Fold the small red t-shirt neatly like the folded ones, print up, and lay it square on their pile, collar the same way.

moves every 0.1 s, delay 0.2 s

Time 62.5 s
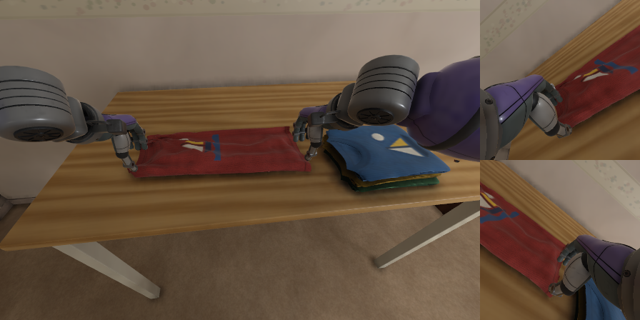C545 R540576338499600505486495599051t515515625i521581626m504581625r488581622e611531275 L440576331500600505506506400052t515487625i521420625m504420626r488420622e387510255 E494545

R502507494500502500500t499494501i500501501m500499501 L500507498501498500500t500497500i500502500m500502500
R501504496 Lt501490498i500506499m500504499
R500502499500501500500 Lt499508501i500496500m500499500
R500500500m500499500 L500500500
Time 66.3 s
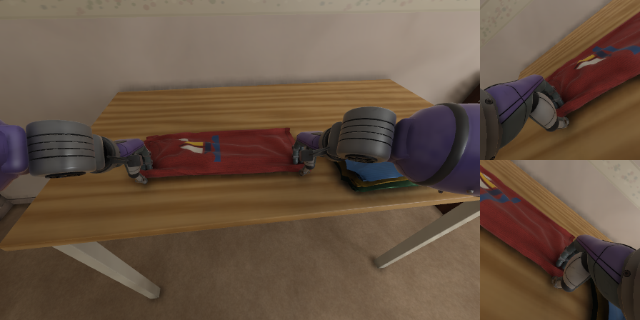C545 R541590335500600507490493599024t516530623i521567625m504569625r487566622e611536273 L440590329499600507510507401026t515473624i521433625m504432626r488432622e387516258 E494545

Rt500502500i500498500m500499500r500498500 Lt500495499i500503499m500502499r500506500
Rt500509497i500495499m500496499r500498500 Lt501491498i500505499m500502499
Rt502520493i499489497m500494498r500496500 Lt500499500i500501500m500501500r500500499
Rt502519493i499489497m500493498 Lt500501501i500501501m500502501r500499500
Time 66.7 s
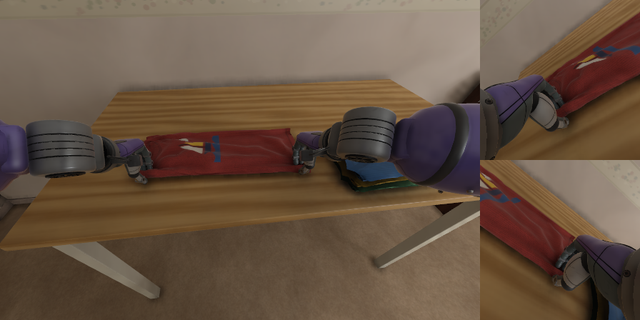C545 R541590335500600507490493599019t516531624i521564625m504567625r487565622e611536273 L440590329499600507510507401023t515472624i521434625m504434625r488434622e387516258 E494545

Rt501513495i500491497m500495499 Lt500499500i500501500m500501500r500502500
Rt501508498i500493498r500498500 Lt501487496i499507498m500504499r500505500
Rt500505499i500494498r500498500 Lt501481494i499510497m500506498r500505500
Rt500504499m500499500r500497500
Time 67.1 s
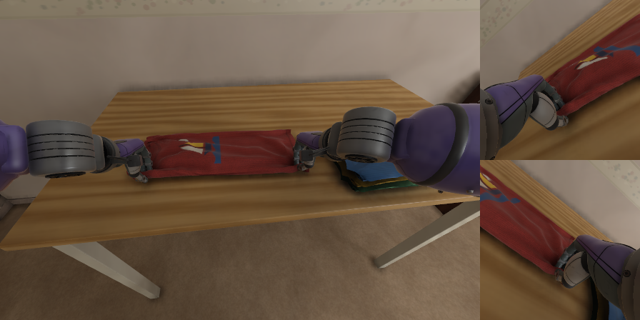C545 R541590335500600507490493599000t516544620i521559624m504561623r487561622e611536273 L440590329499600507510507401017t516468624i521437625m504436625r488437622e387516258 E494545

Ri500494499m500498501r500497500 Lt501489496i500508498m500504499
Rt500505498i500493498m500498500 Lt501487495i500510497m500504499r500502500
Rt501511495i500489496m500496499 Lt502484493i500512496m500506498
Rt502515493i499487495m500495498r500499500 Lt502479490i499515494m500507497r500502500
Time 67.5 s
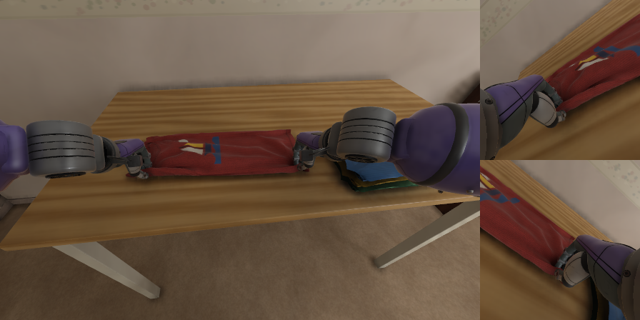C545 R541590335500600507490493599000t516544621i521558624m504559624r487558622e611536273 L440590329499600507510507401003t516458621i521441624m504440624r488441622e387516258 E494545

Rt502520490i499484494m500494498r500499500 Lt503477488i499517493m500508497r500502500
Rt503525486i499481492m500494497 Lt503473485i499520492m501509496
Rt504528484i499479491m501493497r500499500 Lt504470483i499522491m501510496
Rt504527484i497478490m501493497r500498500 Lt504469482i499523490m501511495r500502500
